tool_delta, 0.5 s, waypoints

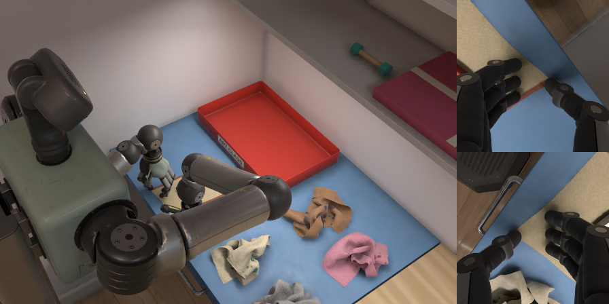R -98 1331 898, -1 100 0, 21 0 98, 28, tips 0 -23 145, 23 23 146, 0 23 146, -23 22 146. L -227 1331 1098, -1 100 0, -98 -1 20, 28, tips 0 23 145, 23 -22 146, 0 -22 146, -23 -22 146. Base. Camera 1349, 0 73 69, 100 -1 0

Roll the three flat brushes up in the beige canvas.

R500505503500500500486t500508501i500493500m500493500r500493501 L500495502500500500482t500491500i500509500m500509500r500509500 B500501500
